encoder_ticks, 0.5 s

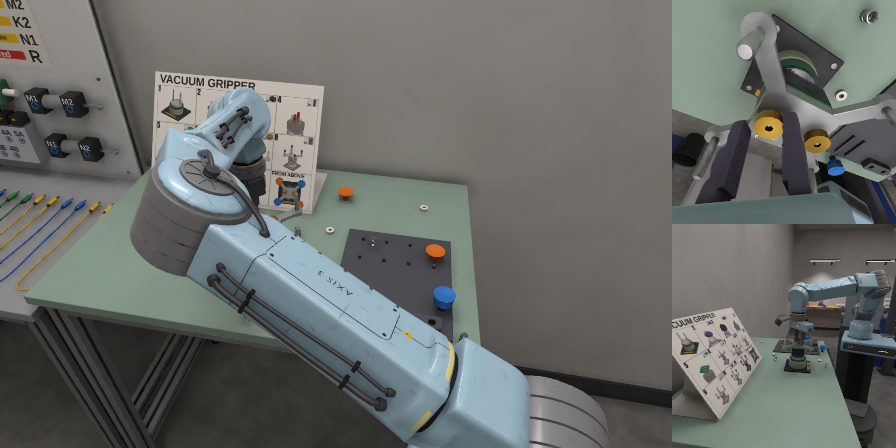R joints -8 66 -73 80 35 94 116, 599 -269 140, 0 -1 -100, -51 -86 1, 31. Torso joints 561. Base. Camera 149 261 651, 35 -70 -62, -89 -46 2
1961,2800,1215,2959,2445,3113,3371,31,561,0,0,2048

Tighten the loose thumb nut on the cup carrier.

2014,2727,1368,2927,2363,3007,2951,31,561,0,0,2048
